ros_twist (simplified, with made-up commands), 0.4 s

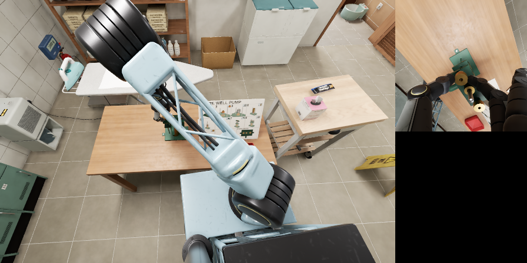R 617 309 1037, 1 0 -100, 79 -61 1, 27, tips 0 -26 176, 30 120 161, 0 24 179, -30 120 161. Base. Camera 5 194 1880, 49 -7 -87, -15 -99 0

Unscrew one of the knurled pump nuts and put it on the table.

twist: {linear: {x: 0.002, y: 0.000, z: -0.001}, angular: {x: 0.00, y: 0.00, z: 0.44}}
gripper: {position: 0.009}
thumb: {thumb_x: 0.000, thumb_y: 0.031, thumb_z: -0.011}
index: {index_x: 0.000, index_y: -0.032, index_z: 0.026}
middle: {middle_x: 0.000, middle_y: -0.044, middle_z: -0.019}
ring: {ring_x: 0.000, ring_y: -0.032, ring_z: 0.026}
cmd_vel: {linear: {x: 0.000, y: 0.000}, angular: {z: 0.000}}
